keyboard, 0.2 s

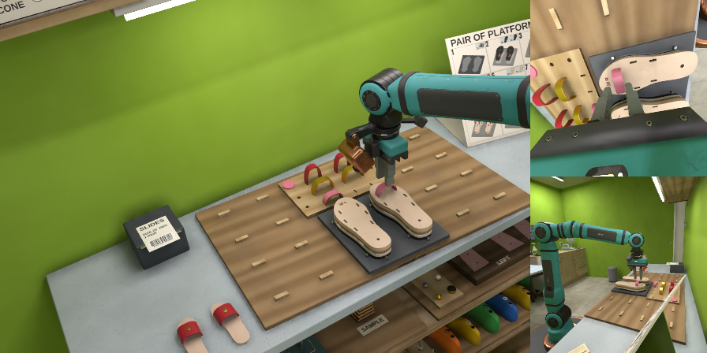R 175 818 1082, -1 100 0, 43 0 -90, 24. Camera 1746, -8 58 81, 99 13 0

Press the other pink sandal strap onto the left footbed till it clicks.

> a30 f3 w9 z10
